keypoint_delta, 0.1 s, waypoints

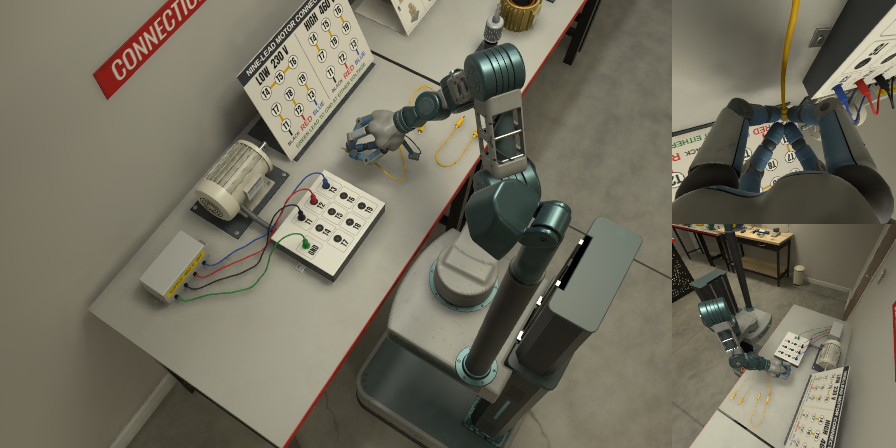R -22 1457 972, -74 67 3, -65 -71 -27, 9, tips 0 -18 156, 18 0 155, 0 10 152, -11 0 152. Base. Camera 1539, -4 89 46, 100 5 0

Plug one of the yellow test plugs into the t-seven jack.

R480500483492490506504502514t500507496i487500493m500495497r505500497 B500500500
